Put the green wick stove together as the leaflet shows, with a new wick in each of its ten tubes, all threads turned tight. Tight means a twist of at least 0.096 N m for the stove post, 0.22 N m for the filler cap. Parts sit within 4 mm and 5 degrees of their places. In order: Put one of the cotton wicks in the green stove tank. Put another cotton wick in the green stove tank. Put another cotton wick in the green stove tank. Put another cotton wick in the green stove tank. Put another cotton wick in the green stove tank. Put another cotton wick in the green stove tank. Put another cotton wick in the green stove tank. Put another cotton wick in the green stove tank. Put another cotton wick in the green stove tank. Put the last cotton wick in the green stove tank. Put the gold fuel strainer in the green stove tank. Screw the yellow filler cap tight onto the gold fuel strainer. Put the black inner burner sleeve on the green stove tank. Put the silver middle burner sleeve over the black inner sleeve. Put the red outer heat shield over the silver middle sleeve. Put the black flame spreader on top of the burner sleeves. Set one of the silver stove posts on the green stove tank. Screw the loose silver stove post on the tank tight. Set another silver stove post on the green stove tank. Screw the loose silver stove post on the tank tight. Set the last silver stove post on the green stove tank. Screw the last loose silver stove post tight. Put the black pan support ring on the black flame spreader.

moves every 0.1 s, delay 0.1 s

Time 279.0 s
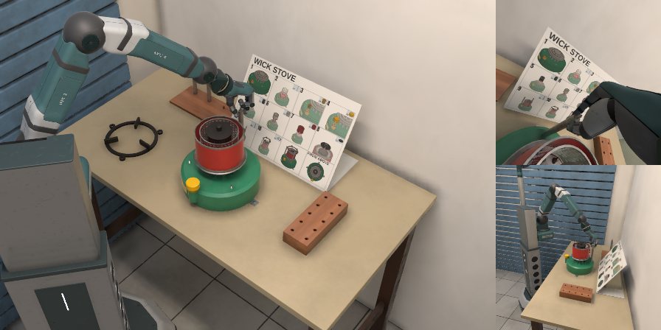C545 R500796611503600501589496546008t517530624i516562626m507545570e410694560

Rt489502500i509498500
Rt487505500i511495500
Rt491507500i508494500
Rt499508500i502492499
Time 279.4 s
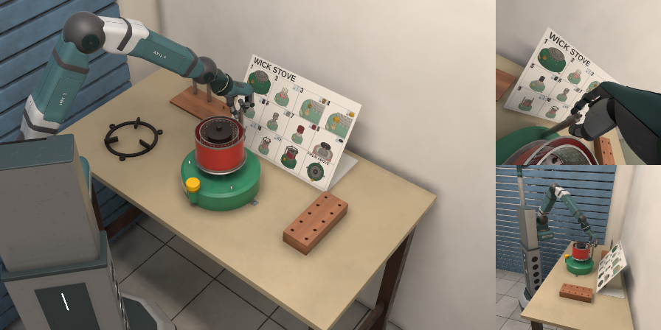C545 R500796611503600501589496546005t505532624i526560626m507545570e410694560

Rt507511499i496489497
Rt510513498i494487496
Rt511508499i495491497
Rt511507498i496492497
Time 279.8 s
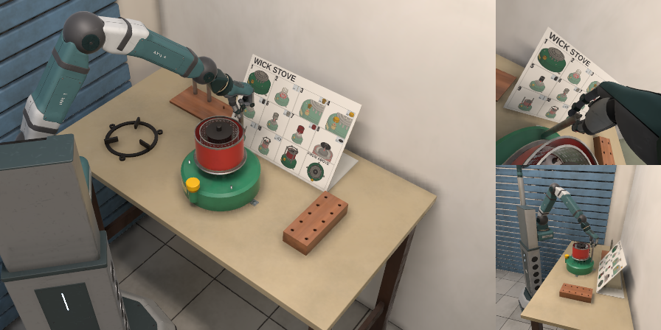C545 R500796611503600501589496546000t506538624i525554625m507545570e410694560

Ri496492496
Rt511509497i496491496
Rt511510496i496490495
Rt510511496i496489495
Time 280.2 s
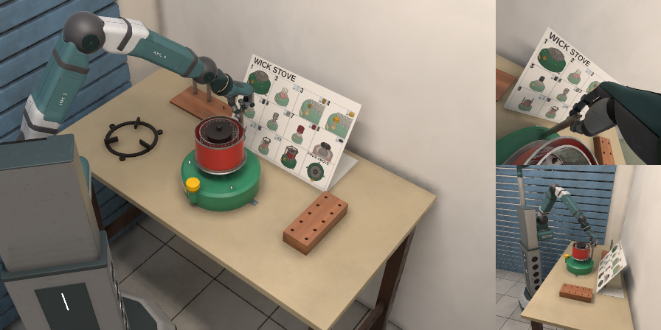C545 R500796611503600501589496546001t509535625i521557626m507545570e410694560

Rt510512495
Rt509513496i498488496
hold
Rt503500500i498501500
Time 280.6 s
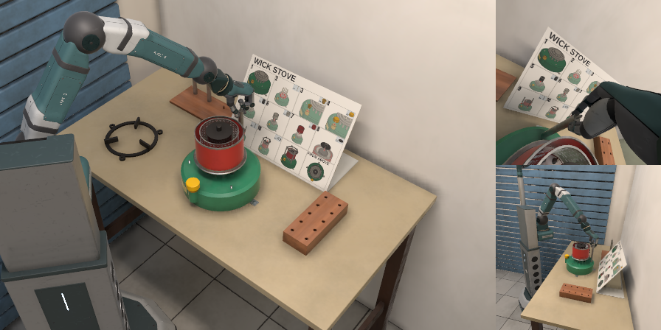C545 R500796611503600501589496546003t514533624i517558626m507545570e410694560

Rt502496500i499504500
Ri499504500
Rt498497500i503503500
Rt492500500i508500500
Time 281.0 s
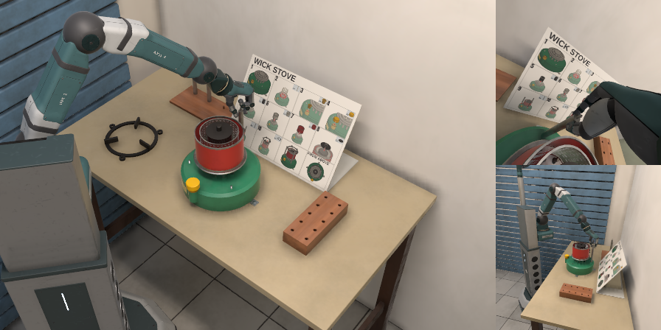C545 R500796611503600501589496546008t516530624i515562626m507545570e410694560

Rt487504500i511496500
Rt488506500i510494500
Rt495508499i504493499
Rt504510499i498490498
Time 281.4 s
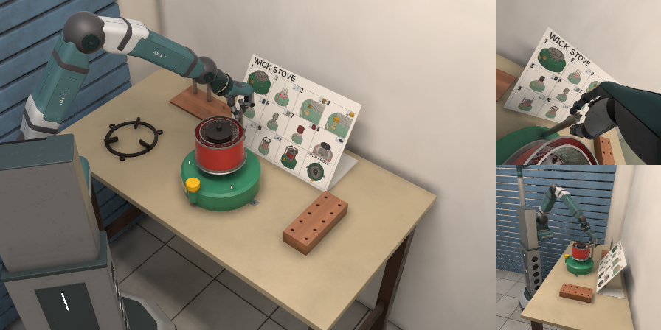C545 R500796611503600501589496546003t503533625i527558626m507545570e410694560

Rt510512498i494487496
Rt512508499i495491497
hold
Rt511508498i496492496
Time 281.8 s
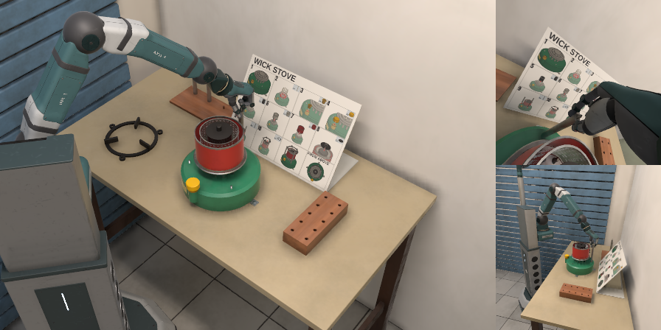C545 R500796611503600501589496546000t506537624i524554626m507545570e410694560

Ri496491496
Rt511510497
Rt510511496i496489495
Rt511512495
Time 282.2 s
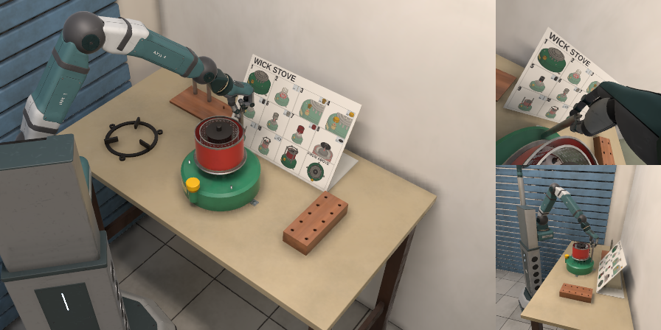C545 R500796611503600501589496546000t509535625i522557626m507545570e410694560

Ri497488495
hold
Rt505500500i498500500
Rt504497500i499503500
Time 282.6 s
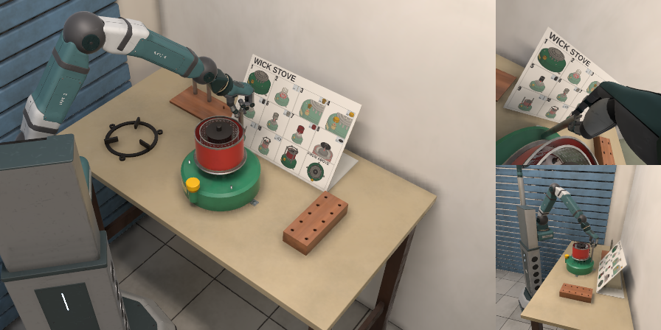C545 R500796611503600501589496546003t514533624i516559626m507545570e410694560

Rt503496500i499504500
Rt500497500i501503500
Rt493499500i505501500
Rt488502500i510498500
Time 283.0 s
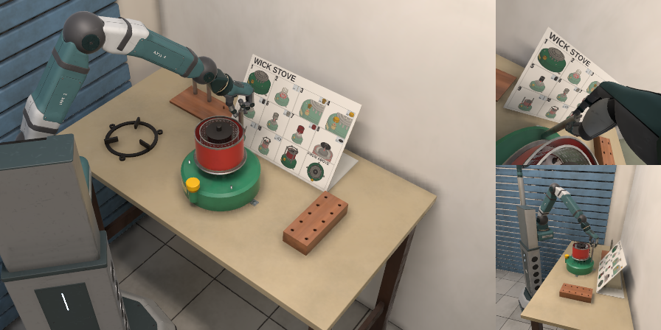C545 R500796611503600501589496546009t516529624i516563626m507545570e410694560

Rt487505500i511495500
Rt493507499i507494499
Rt501509499i500491498
Rt508512499i495488497
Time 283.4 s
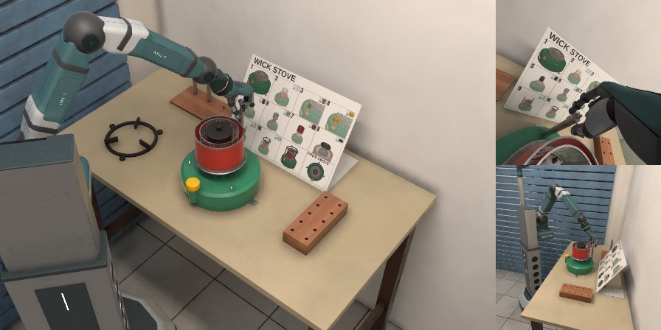C545 R500796611503600501589496546001t503535624i528557626m507545570e410694560

Rt510512498i494487496
Rt511508499i496491497
R500501500
Rt511508498i496491496
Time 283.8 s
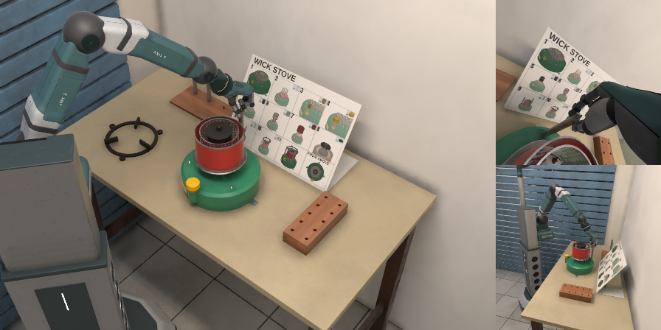C545 R500795611503600501589496546000t507537625i524555626m507545570e410694560

Rt511509497
Rt511510496i495490495
Rt511511496
Ri497489495
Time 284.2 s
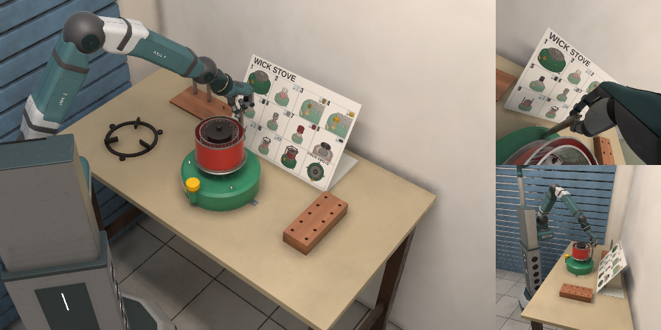C545 R500796611503600501589496546001t509535624i520557626m507545570e410694560

Rt509513496
Rt508514496i499487496
Rt505498500i498502500
Rt504495500i498504500
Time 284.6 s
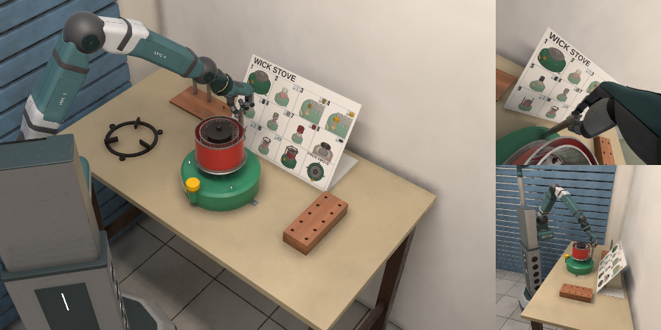C545 R500796611503600501589496546003t514533625i516559626m507545570e410694560

Rt502495499
Rt496497500i504502500
Rt491501500i509499500
Rt487505500i511496500
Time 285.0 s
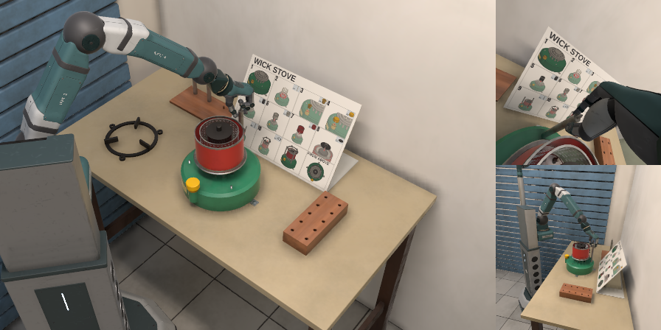C545 R500796611503600501589496546009t514529624i517562626m507545570e410694560

Rt490507500i509494500
Rt497508499i503493499
Rt505511499i497490498
Rt510512498i494487496
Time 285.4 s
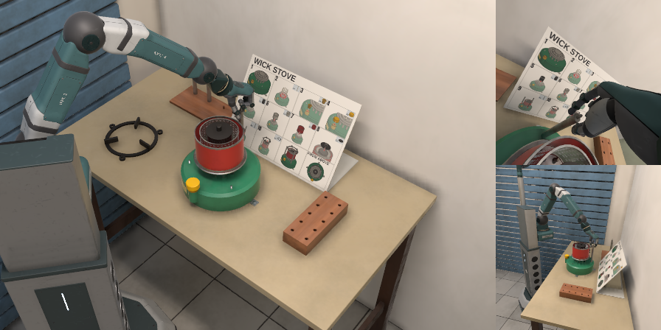C545 R500796611503600501589496546000t505537624i527555625m507545570e410694560

Rt511508499i495491497
hold
Rt511508498i496492496
Rt511509497i496491496
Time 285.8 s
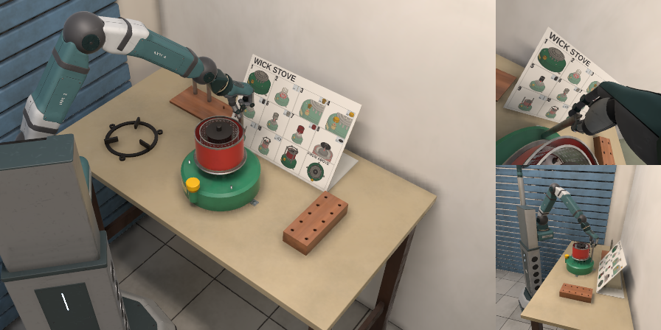C545 R500796611503600501589496546000t507537625i524555626m507545570e410694560

Ri496490495
Rt510511496i496489495
Rt510512496
Ri498488495
